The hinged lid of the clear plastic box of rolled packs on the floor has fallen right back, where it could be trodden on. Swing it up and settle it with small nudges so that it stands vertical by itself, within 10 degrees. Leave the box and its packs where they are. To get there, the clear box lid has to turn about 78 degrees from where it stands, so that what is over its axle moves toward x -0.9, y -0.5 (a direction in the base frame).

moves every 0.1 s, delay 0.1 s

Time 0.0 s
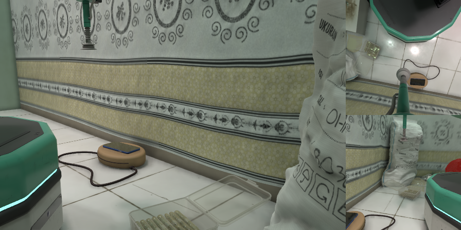C511 R442497459501600501413500550040e412364422

hold
R500501500
R500504500e500505501
R500509499e500511500
R500514499e499516499
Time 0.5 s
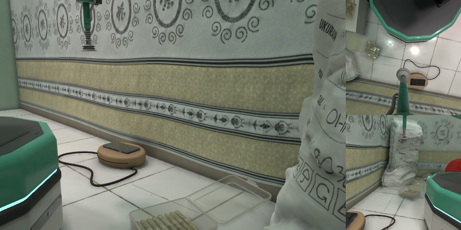C511 R442499459501600501413500550040e412365423

R500519499e500520500
R500523500e501523502
R500526500e502525503
R500525500e501524502
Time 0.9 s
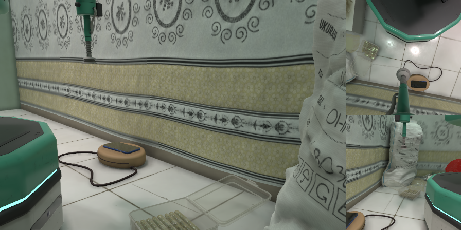C511 R442508459501600501413500550040e412373423

R499524499e501523501
R500520499e500521500
R500519500e500520500
R500520500e500521501
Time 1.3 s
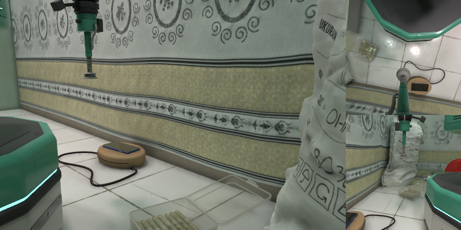C511 R442518459501600501413500550040e413383423

R500520500e500520500
R500520499e500521500
R500519499e500521500
R500519500e500520500
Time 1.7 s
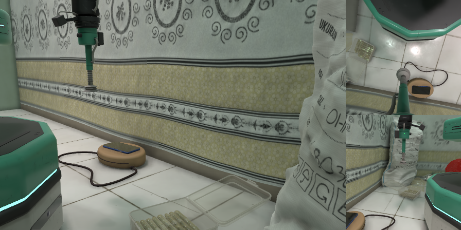C511 R442527459501600501413500550040e413392423

R500519500e500520500
R500520500e500521501
R500520500e500520501
R500518500e500519500
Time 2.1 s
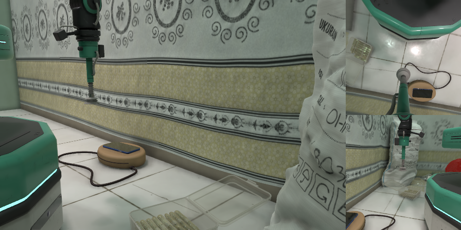C511 R442536459501600501413500550040e413401423

R499518499e499519500
R500519499e500520500
R500520500e500520500
R500519500e500520500
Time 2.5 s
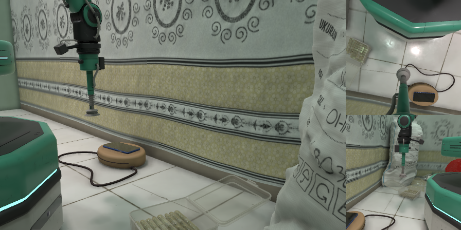C511 R442545459501600501413500550040e413410423

R500519500e500520500
R500518499e500519500
R500515500e499517499
R500510500e498513497
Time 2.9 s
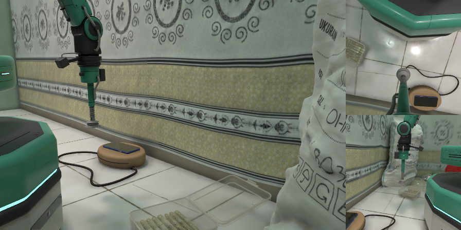C511 R442553459501600501413500550040e412418423

hold
hold
R500500500
hold
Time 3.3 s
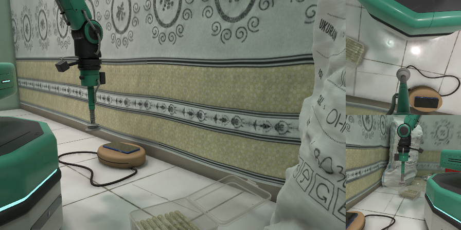C511 R442554459501600501413500550040e412421422

hold
R506500499499497499500
R513501499499494497500
R520501499498491495500
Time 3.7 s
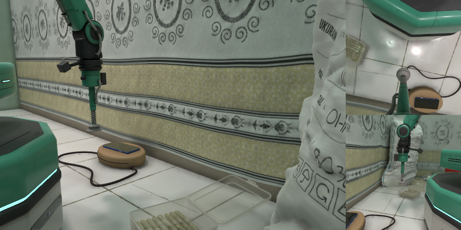C511 R444555459502600500412502547040e412422423

R525501499496489494500
R529501498495487493500
R532501499495485492500
R533502498494485493500
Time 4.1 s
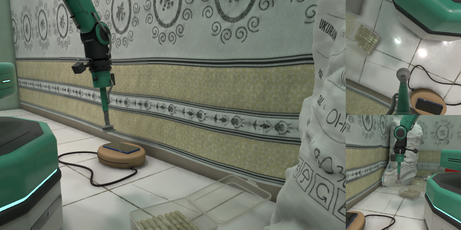C511 R455555458511599495406512531040e415424424

R533502498494485493500
R533502498493485493500
R532502499493485493500
R532502499493486493500
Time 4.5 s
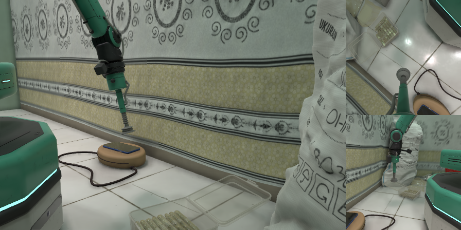C511 R469556458523597489403523507040e419428427

R533502498492486493500
R532502498492486493500
R532502498491485494500
R532502498491486494500
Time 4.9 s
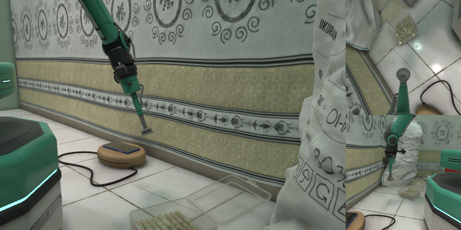C511 R483558457534593484407532483040e423434429

R533503499490486494500
R532503499490487494500
R532503499490487495500
R532503498489487495500
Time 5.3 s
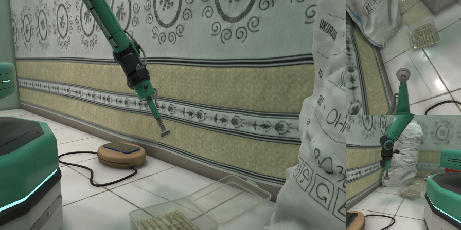C511 R497559456545587478415534460040e428441432

R532503498489487495500
R532503499489487495500
R532503499489488495500
R531505498488488496500
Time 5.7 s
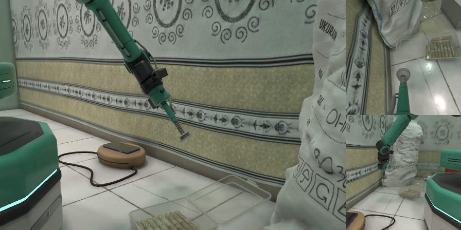C511 R512561456555579474427530439040e432449434

R532505498487488496500
R532506499487489495500
R531507499487489496500
R526508499488490497500
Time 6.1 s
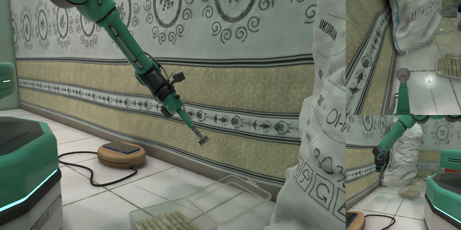C511 R525564455564571469440520423040e437461436

R521509499490492497500
R514509499493494497500
R508507500495496498500
R503503500
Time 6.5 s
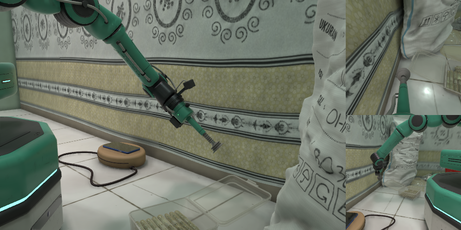C511 R534568455569564466449510415040e440473437

hold
hold
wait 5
R499498500
hold
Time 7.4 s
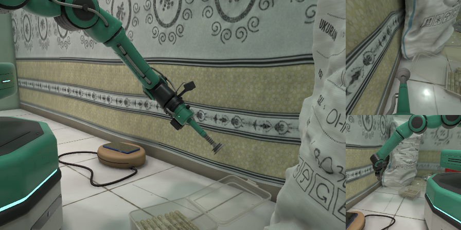C511 R534569455570563466450509414040e440475437

hold
hold
R499508497
R497519494
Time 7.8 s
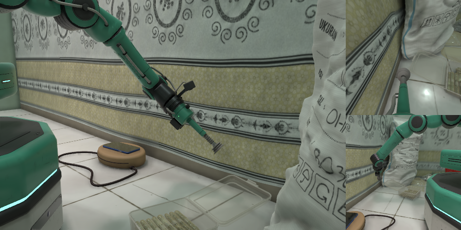C511 R534568455570563466450509414040e440474437

R496532492
R497538493
R497540495500499499500
R499537497
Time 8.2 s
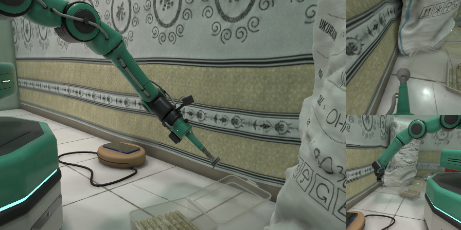C511 R533581452569563466449509414040e440484437

R501531496
R504524493
R507514488e504513493
R509507483e507502491
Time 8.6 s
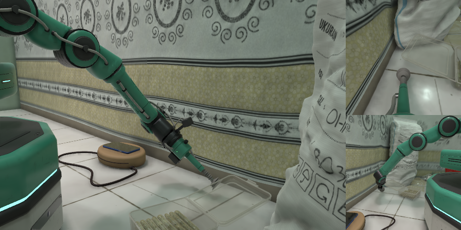C511 R533595450570563466450509414040e440499435

R510500482e507495491
R508494483
R503489488
R501484493500501500500
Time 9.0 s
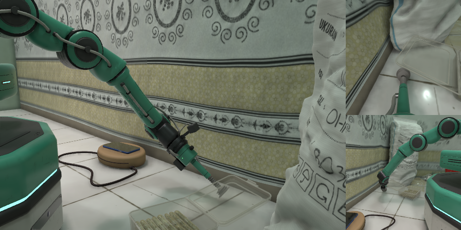C511 R537596443570563467450509414040e443498432

R499477497500502501500
R497472497501504501500
R495467495501505501500
R492465493500505501500
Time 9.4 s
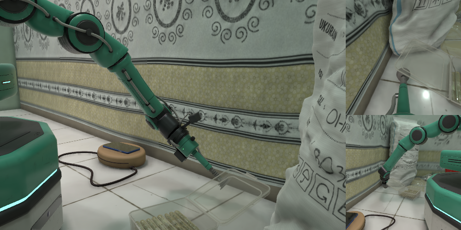C511 R537588440569563465448510415040e444487432

R489464490500506501500
R485467488500507501500
R482469486500506501500
R479472485500506501500
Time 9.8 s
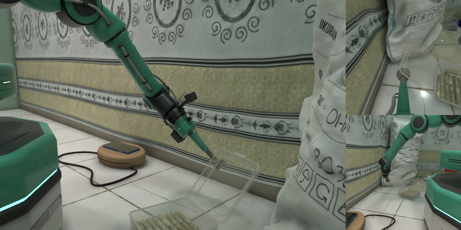C511 R532573436565565460441510420040e443471431

R480477485500506501500
R482484487500505501500
R484489490500504501500
R488492493500503500500
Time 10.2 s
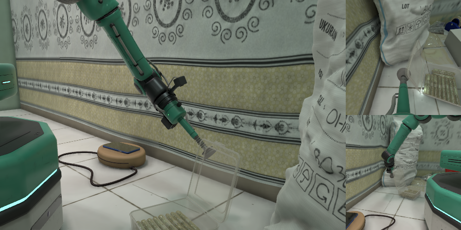C511 R523564430561565456436509424040e440458430

R493496496500502500500
hold
hold
hold
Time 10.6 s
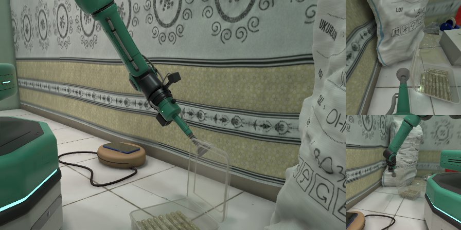C511 R520562429560566454433509426040e438456429

R497498498
R494496497
R494496497
R494497497
